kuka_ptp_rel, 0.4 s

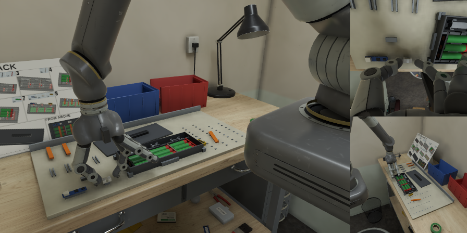R joints -60 42 -27 111 16 42 103, 455 295 45, -1 -6 -100, -12 -99 6, 28, tips 0 -27 176, 30 123 159, 0 25 178, -30 124 158. Torso joints 835. Base. Camera -79 515 436, 71 -59 -39, -64 -77 1

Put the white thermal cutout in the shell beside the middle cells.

PTP_REL {A1 0.20, A2 0.35, A3 0.22, A4 -0.01, A5 0.34, A6 -0.39, A7 -0.09}
GRIP(16.8)
SET_thumb({thumb_x 0.0, thumb_y 6.4, thumb_z -0.4})
SET_middle({middle_x 0.0, middle_y -6.7, middle_z -0.2})
